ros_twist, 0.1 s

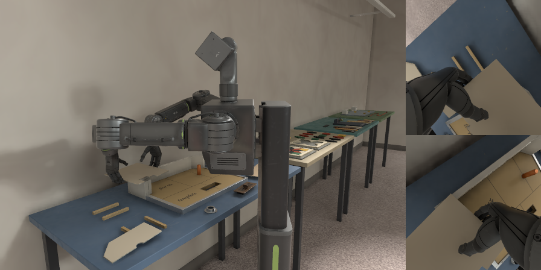R 460 -232 135, 27 66 -71, -27 -65 -71, 61, tips 13 3 105, 18 76 105, 3 76 105, -10 77 102, -23 78 91. L 517 -98 137, -32 -73 -60, -22 -56 80, 62, tips 13 -2 105, 18 -76 105, 4 -77 105, -10 -77 102, -24 -79 90. Base. Camera -23 1023 527, 16 -97 -19, -99 -16 -2

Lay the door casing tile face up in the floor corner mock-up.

right_twist: {linear: {x: -0.003, y: -0.007, z: 0.000}, angular: {x: 0.00, y: 0.00, z: 0.00}}
right_gripper: {position: 0.060}
right_thumb: {thumb_x: 0.000, thumb_y: 0.000, thumb_z: 0.000}
right_index: {index_x: 0.000, index_y: 0.000, index_z: 0.000}
right_middle: {middle_x: 0.000, middle_y: 0.000, middle_z: 0.000}
right_ring: {ring_x: 0.000, ring_y: 0.000, ring_z: 0.000}
right_little: {little_x: 0.000, little_y: 0.000, little_z: 0.000}
left_twist: {linear: {x: -0.003, y: -0.007, z: 0.001}, angular: {x: 0.00, y: 0.00, z: 0.00}}
left_gripper: {position: 0.061}
left_thumb: {thumb_x: 0.000, thumb_y: 0.000, thumb_z: 0.000}
left_index: {index_x: 0.000, index_y: 0.000, index_z: 0.000}
left_middle: {middle_x: 0.000, middle_y: 0.000, middle_z: 0.000}
left_ring: {ring_x: 0.000, ring_y: 0.000, ring_z: 0.000}
left_little: {little_x: 0.000, little_y: 0.000, little_z: 0.000}
cmd_vel: {linear: {x: -0.012, y: -0.024}, angular: {z: -0.09}}
